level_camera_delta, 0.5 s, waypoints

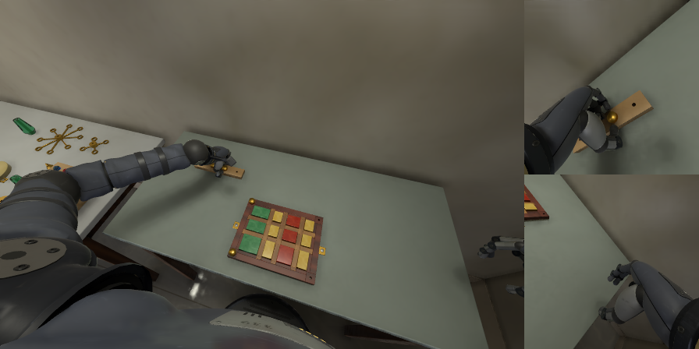R 512 470 97, 0 100 0, -7 0 100, 54, tips 15 12 124, 24 81 126, 6 81 126, -10 40 66, -21 39 59. L -149 621 497, -1 100 0, -29 -1 -96, 19, tips 16 -23 106, 17 -71 108, 7 -43 74, -10 -40 66, -21 -39 59. Base. Camera 634, 0 80 60, 100 0 0

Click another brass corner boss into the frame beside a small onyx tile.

Rt500500500i500500500m500500500r500500500l499500500 L500500500500500500489t501494500i501512500m500500500r500500500l500500500 B500500500
